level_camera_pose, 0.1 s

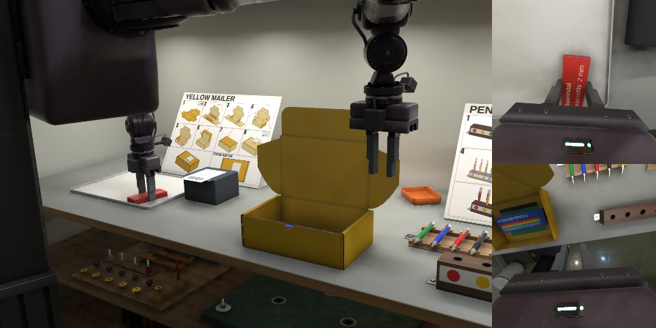R 238 252 908, 0 100 0, 76 0 -64, 24. L -310 446 1432, 0 100 0, 66 0 -75, 43. Base. Camera 1264, -1 25 97, 100 5 0
R560563477500600500576500436024 L422612608500600500566500425043 B500500500

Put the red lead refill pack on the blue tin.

L422606608500600500566500425033
